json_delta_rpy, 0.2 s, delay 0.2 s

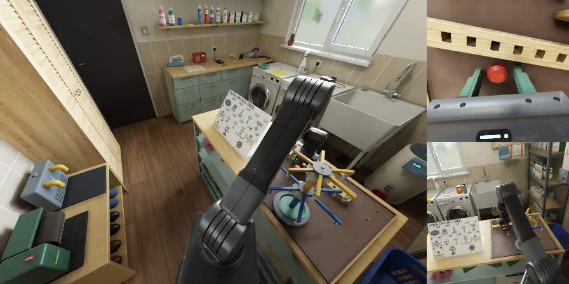R 495 -393 36, 0 0 -100, -63 -77 0, 54. Base. Camera -85 9 712, 73 10 -68, 13 -99 0

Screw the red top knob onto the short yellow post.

{"arm": {"grip": 0.23}}
